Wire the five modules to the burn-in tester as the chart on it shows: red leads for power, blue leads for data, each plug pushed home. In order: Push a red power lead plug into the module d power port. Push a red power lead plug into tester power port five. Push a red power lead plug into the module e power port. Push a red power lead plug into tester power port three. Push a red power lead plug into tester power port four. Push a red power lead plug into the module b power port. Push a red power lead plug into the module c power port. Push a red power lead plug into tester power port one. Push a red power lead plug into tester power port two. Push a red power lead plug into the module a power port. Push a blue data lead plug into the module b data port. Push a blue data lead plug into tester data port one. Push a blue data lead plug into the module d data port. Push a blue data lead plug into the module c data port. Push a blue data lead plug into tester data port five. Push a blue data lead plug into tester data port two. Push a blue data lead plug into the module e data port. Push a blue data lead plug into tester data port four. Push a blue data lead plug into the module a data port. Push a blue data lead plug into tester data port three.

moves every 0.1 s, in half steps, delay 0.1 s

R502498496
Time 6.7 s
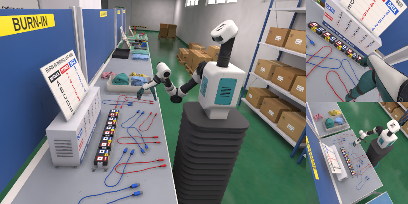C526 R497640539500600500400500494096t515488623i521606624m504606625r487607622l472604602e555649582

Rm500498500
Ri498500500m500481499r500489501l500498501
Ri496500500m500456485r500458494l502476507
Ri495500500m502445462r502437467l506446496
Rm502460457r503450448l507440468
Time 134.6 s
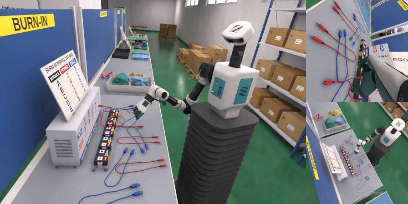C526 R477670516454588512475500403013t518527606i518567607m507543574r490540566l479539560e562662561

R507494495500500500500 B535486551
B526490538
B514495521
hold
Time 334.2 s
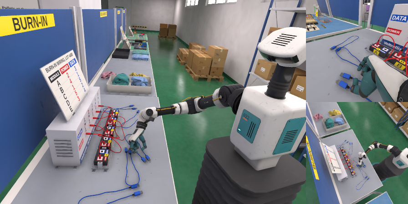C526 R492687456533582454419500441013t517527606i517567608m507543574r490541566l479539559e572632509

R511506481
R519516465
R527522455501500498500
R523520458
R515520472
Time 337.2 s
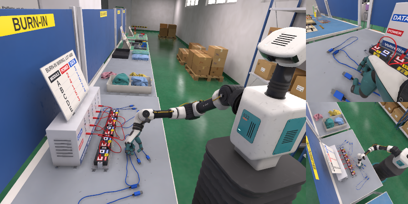C526 R487687451533582453418500442013t517527606i517567608m507543574r490541566l479539559e568639501

R519514474502520501500
R518518476500524500500
R516520479499524502500
R512520482499518502500
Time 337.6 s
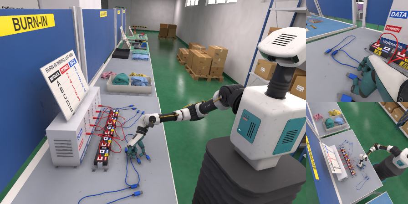C526 R491691446525582449410500456013t517527606i517567608m507543574r490541566l479539559e577641502

R510520485
R505516491500504500500
R502512496
R501510498
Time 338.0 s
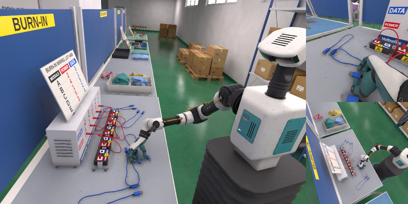C526 R492694444523582447408500460013t517527606i517567608m507543574r490541566l479539559e580644500

R501508498t501505500i501495500
R501506498
R501508498i501495500
Ri500495500
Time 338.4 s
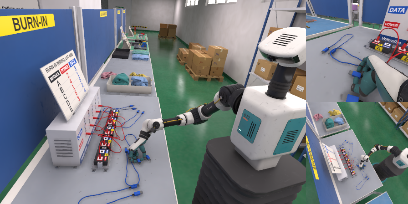C526 R492695444522583448408499460007t518531606i518562608m507543574r490540566l479539559e580645500

Rt500501500i500495500
Rt499502500i500495500
Rt500502499i501496498
Rt500510495i502490494m500500498r500500497l500500498
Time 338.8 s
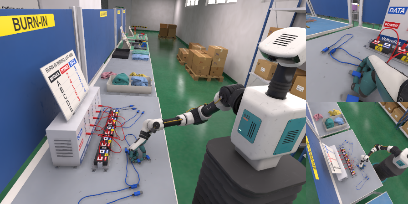C526 R491695444521583448408499460004t518532606i518558608m507543574r490540566l479539559e580645500

Rt501517492i503484490m500500497
Rt502518491i504483489m500500497r500500497l501500497
Rm500500497r500500497
Ri503482489m500500497l501501498
